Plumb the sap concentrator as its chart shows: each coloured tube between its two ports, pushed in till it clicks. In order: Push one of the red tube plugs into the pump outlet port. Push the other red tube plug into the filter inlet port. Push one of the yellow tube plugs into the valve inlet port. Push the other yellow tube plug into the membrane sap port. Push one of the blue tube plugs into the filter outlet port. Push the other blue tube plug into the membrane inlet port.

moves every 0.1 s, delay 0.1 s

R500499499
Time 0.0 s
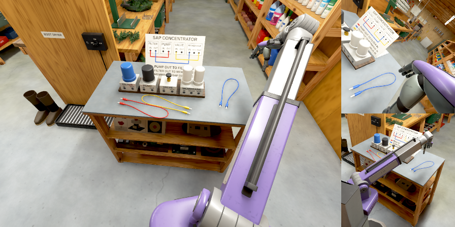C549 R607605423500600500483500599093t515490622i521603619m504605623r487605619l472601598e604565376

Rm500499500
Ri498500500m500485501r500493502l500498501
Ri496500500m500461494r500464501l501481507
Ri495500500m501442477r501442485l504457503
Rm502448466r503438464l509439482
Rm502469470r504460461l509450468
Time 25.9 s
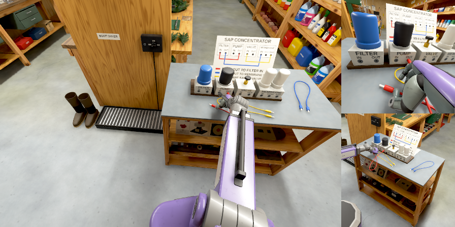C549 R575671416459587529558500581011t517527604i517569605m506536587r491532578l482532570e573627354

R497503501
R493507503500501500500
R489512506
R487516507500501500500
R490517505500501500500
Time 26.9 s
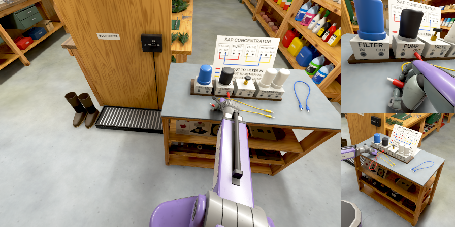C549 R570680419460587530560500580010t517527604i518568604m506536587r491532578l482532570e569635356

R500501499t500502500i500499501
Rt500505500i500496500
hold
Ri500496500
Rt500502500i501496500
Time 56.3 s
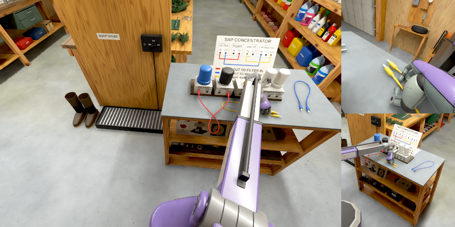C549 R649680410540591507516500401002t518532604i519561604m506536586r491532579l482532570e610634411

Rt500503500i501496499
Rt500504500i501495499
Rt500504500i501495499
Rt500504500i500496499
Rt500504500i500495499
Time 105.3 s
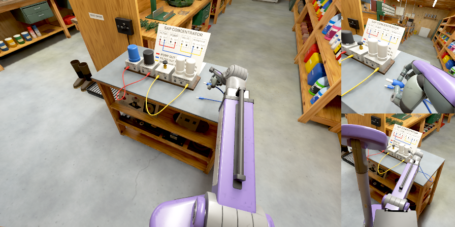C550 R556637412459590516535500594000t518535605i520559604m507532569r492528563l483531556e564599353

B505517492
B507522490
B508528487
B510534484
B511538482
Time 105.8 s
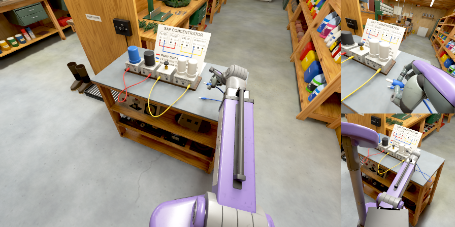C549 R549637416459590516536500593000t518535605i520559604m507532569r492528563l483531556e557599357

B513543480
B514547478
B515552476
B517556474
B518560472
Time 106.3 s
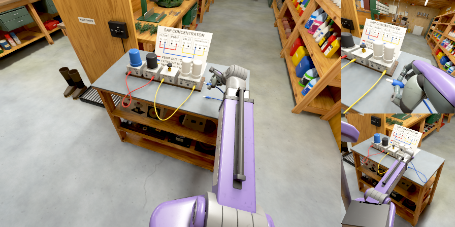C549 R547636418459590517539500592000t518535605i520559604m507532569r492528563l483531556e555598359

B519562471
B520565470
B520566469
B521569467
B522570467
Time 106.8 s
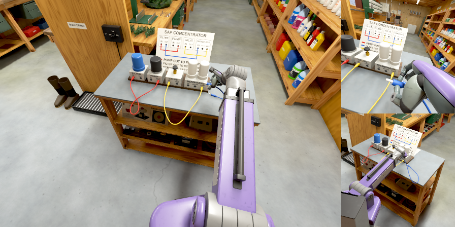C550 R548636415459590517538500592000t518535605i520559604m507532569r492528563l483531556e555598356

B522571467
B522571467
B522571467
B522571467
B521569468
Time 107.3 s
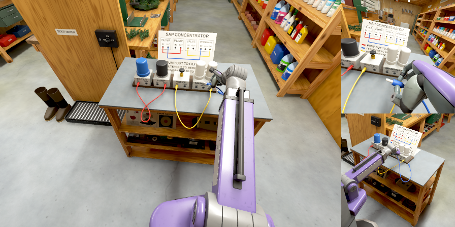C549 R551633417460590517539500592000t518535605i520559604m507532569r492528563l483531556e558595358

B520567468
B520565469
B520563470
B518559473
B517557474
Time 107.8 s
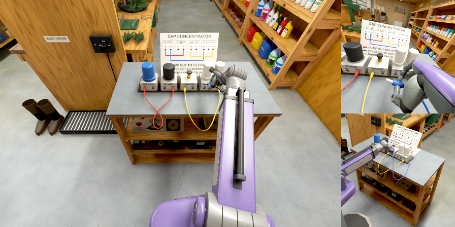C550 R550636415460590517539500592000t518535605i520559604m507532569r492528563l483531556e556597355

B515553475
B515549477
B513544480
B512539482
B510535483
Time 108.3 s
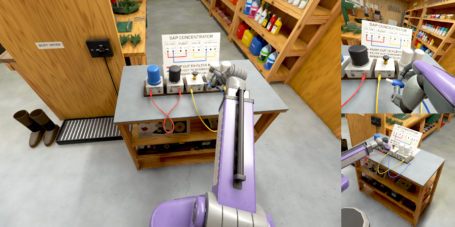C550 R547640414459590516537500593000t518535605i520559604m507532569r492528563l483531556e555602355

B509530486
B507524489
Rt500508495i500490494 B505518492
B503512494
B502506497
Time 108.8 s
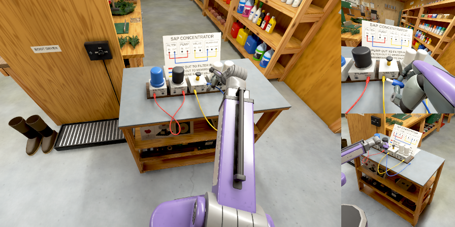C549 R549634415459590516536500593000t518535605i519559603m507532569r492528563l483531556e557596356

hold
hold
hold
hold
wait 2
R496501499500502500500
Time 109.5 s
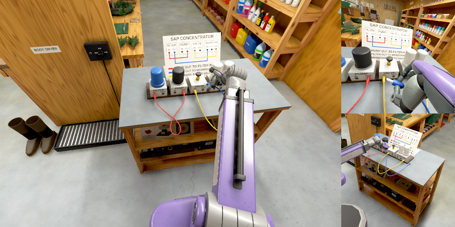C549 R549634415459590516536500593000t518535605i519559603m507532569r492528563l483531556e557596356

R491504499499504500500
R481508498498508500500
R473511498498511501500
R463516498497516501500
R456519498496519501500t500510494i502489493r500501499
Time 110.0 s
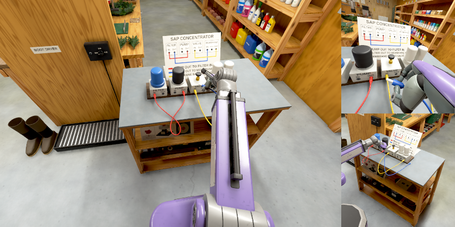C549 R539639415461590519550503587000t518535605i519559603m507532569r492528563l483531556e545599355

R453520498496520502500t501512493i503487492
R454520497496520502500t501514491i503485490
R455520497496520502500t501516490i503484489
R456519498497519503500t502518488i504483487
R456519498497519503500t502519488i504482487
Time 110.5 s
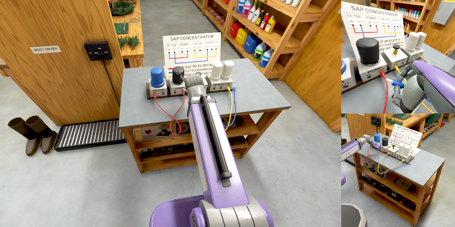C549 R517649414465590526575510565000t518535605i520558603m507532569r492529564l483531556e519606356

R456520497497519503500
R456519498497519503500i504483487
R456519498497519504500
R457519499497518504500
R460520499498517504500
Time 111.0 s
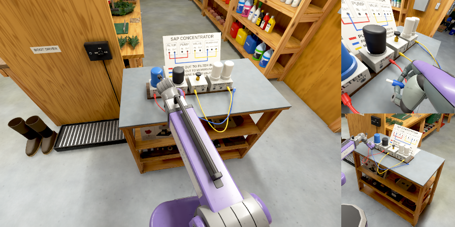C549 R495659414470590533591517537000t517535605i519558603m507532569r492529564l483531556e495612360

R467521502498514503500
R475523505499510502500
R485521508499506502500t502517488i503485489r500500499
R493517508t503519486i504483488
R498512506t502517488i503485490
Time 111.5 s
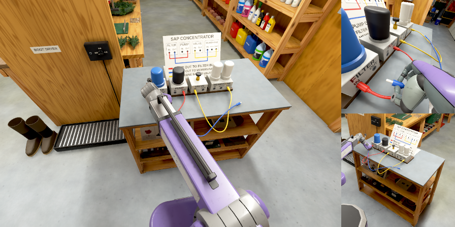C549 R484670417473589536595521522000t517535605i519558603m507532569r492529564l483531556e483620366

R500507504t502513492i502488493l501500500
R501503502t501508494i501492496r500500498
hold
Rr500500499
Rl501500501
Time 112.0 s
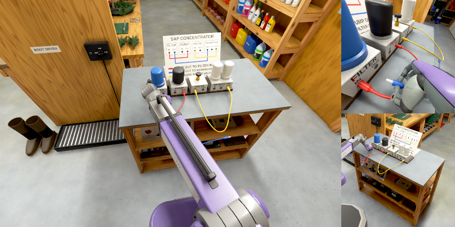C549 R483672418472589535595521522000t518535605i519559604m507532569r492529563l483531556e483622368

hold
hold
hold
hold
R501499500
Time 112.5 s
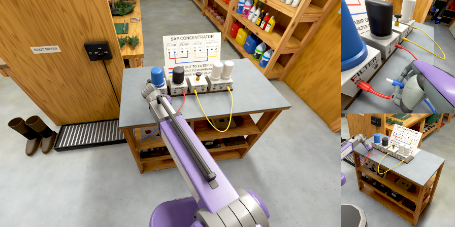C549 R483672418472589535595521522000t518535605i519559604m507532569r493529563l483531556e483622368

hold
R502499500
hold
hold
hold
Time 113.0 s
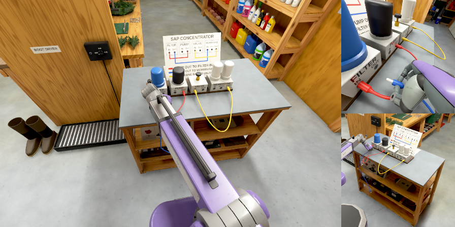C549 R484672418472589535595521522000t518535605i519559604m507532569r493529563l483531556e483622368

hold
hold
hold
hold
hold
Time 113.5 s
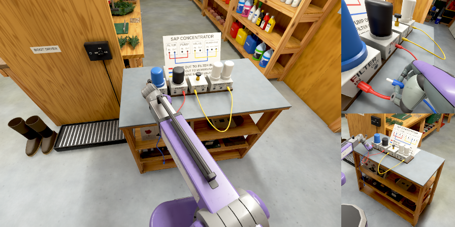C549 R484672418472589535595521522000t518535605i519559604m507532569r493529563l483531556e483622368

hold
hold
Rt499508495i502490494
hold
hold
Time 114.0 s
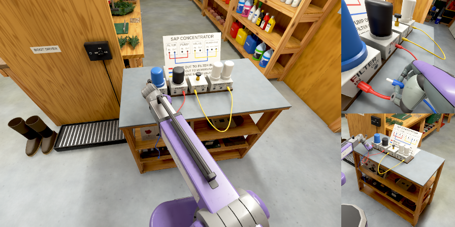C549 R484672418472589536595521522000t518535605i519559604m507532569r493529563l483531556e483622368

hold
hold
hold
hold
hold
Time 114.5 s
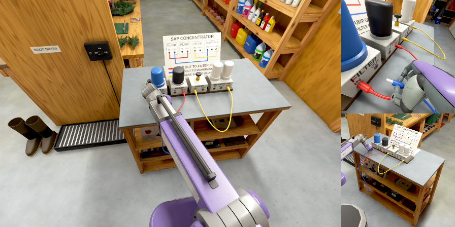C549 R484672418472589535595521522000t518535605i519559604m507532569r493529563l483531556e483622368

hold
R502500504
R503500510500501500500
R504501518500503500500
R505501523500504500500
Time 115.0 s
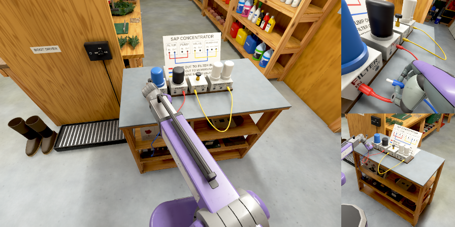C549 R485672423473589536596521520000t518535605i519559604m507532569r493529563l483531556e483622372

R505501522500503500500
R504500516500502500500
R502500511
R501499508
R500499506
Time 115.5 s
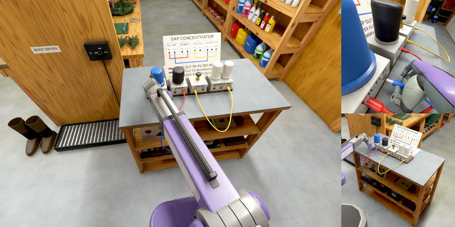C549 R486673429474590536596521517000t518535605i519559604m507532569r493529563l483531556e482623380

R500499505
R500498504
R500497504
R499496504t501509494i503488492
R498497504t502511493i503487491
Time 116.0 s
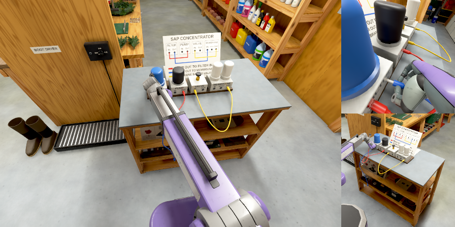C549 R485672432474589537596521517000t517535605i519559604m507532569r493529563l483531556e482622382

R499498503t501513491i503485489
Rt501516490i504484488
Rt502517488i504483487
Rt502518488i504482487
R499499500
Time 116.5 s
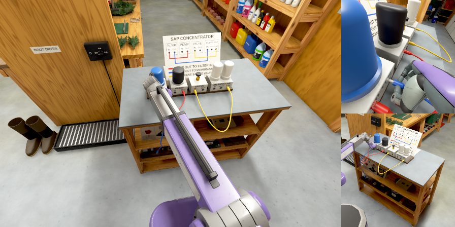C549 R485672432474589537596521517000t517535605i519558603m507532569r493529563l483531556e482622383

hold
hold
hold
hold
hold
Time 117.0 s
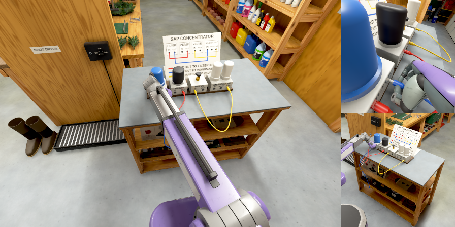C549 R485672432474589537596521517000t517535605i519558603m507532569r493529563l483531556e482622382

hold
hold
hold
hold
hold
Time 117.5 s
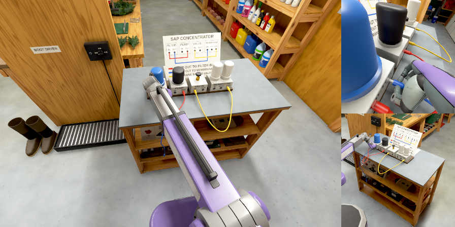C549 R485672432474589537596521517000t517535605i519558603m507532569r493529563l483531556e482622382

hold
hold
hold
hold
hold
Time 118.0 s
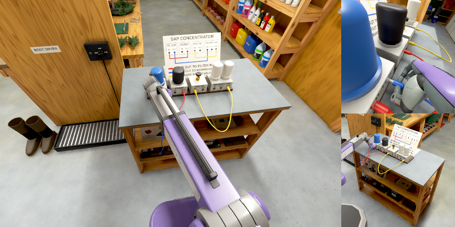C549 R485672432474589537596521517000t517535605i519558603m507532569r493529563l483531556e482622382

hold
R498498503
R497498506501500500500
R497498509
R497499509
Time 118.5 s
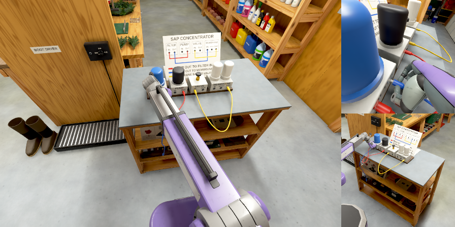C549 R484672434474589537596521517000t517535605i519558603m507532569r493529563l483531556e481622384

R497499509
R497499510
R497499511
R497500511t505518487i504483488
R497500509
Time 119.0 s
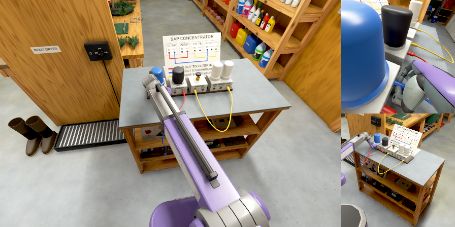C549 R484671437475589538596521517000t514536604i519558602m507532569r493529563l483531556e480622387

R497500509
R497500509
R497500508
R498501503
R499501499
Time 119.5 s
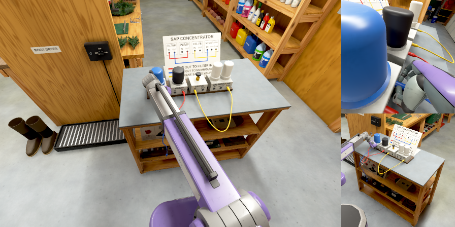C550 R490671439474589538596520517000t514537604i519558603m507532569r493529563l483531556e487622389

R499501496
R500501495
hold
R500500497
hold
